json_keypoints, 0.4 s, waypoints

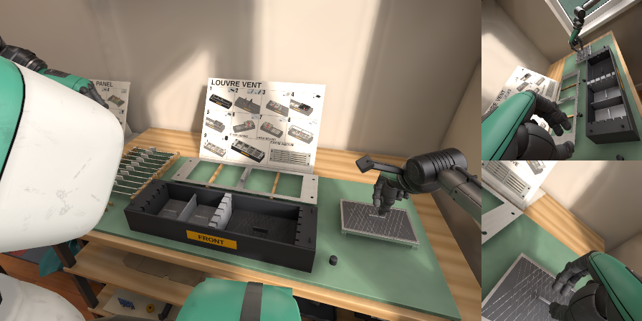R 534 -485 76, 5 0 -100, 99 -15 5, 14, tips 15 32 125, 24 61 126, 7 61 125, -10 40 66, -22 39 60. L 513 202 267, 5 -20 -98, -26 94 -20, 14, tips 15 -32 124, 24 -61 126, 7 -61 125, -10 -40 66, -21 -39 59. Base. Camera 24 -216 499, 84 12 -52, 14 -99 -1
{"right": {"points": [528.2, -484.9, 195.9, 517.4, -482.6, 75.2, 551.3, -487.7, 77.0], "thumb": [15.0, 32.0, 124.7], "index": [23.9, 61.3, 125.5], "middle": [6.8, 61.3, 125.0], "ring": [-9.7, 40.5, 66.2], "little": [-21.6, 38.9, 59.6]}, "left": {"points": [507.4, 225.4, 384.1, 509.0, 217.7, 263.2, 517.8, 185.8, 270.0], "thumb": [15.1, -32.4, 124.3], "index": [23.5, -61.4, 125.7], "middle": [6.6, -61.0, 125.5], "ring": [-10.2, -40.1, 65.9], "little": [-21.2, -38.8, 59.3]}, "base": [0.0, 0.0, 0.000]}

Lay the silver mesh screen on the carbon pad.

{"right": {"points": [528.0, -481.7, 168.1, 517.2, -480.4, 47.4, 551.2, -485.5, 49.2], "thumb": [14.8, 32.1, 124.7], "index": [23.9, 61.0, 125.5], "middle": [6.8, 61.4, 125.0], "ring": [-10.1, 40.5, 65.8], "little": [-21.0, 39.6, 58.7]}, "left": {"points": [507.3, 225.5, 383.9, 508.8, 218.0, 262.9, 517.6, 185.9, 269.8], "thumb": [15.0, -32.2, 124.4], "index": [23.5, -61.5, 125.7], "middle": [6.6, -60.9, 125.5], "ring": [-10.3, -40.8, 65.2], "little": [-20.8, -38.9, 59.3]}}
